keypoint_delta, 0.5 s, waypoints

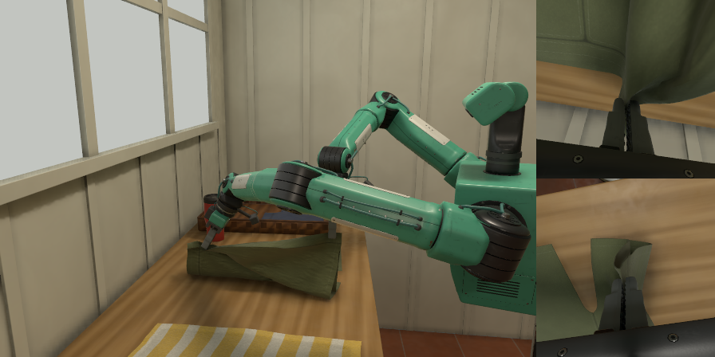R 173 405 1142, -1 100 0, -16 0 -99, 2. L -195 469 1245, -49 87 8, -16 0 -99, 4. Base. Camera 585, 0 21 98, 100 1 0

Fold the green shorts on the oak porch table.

R510451560501500496502500505 L506471536500501505498501496 B500500500
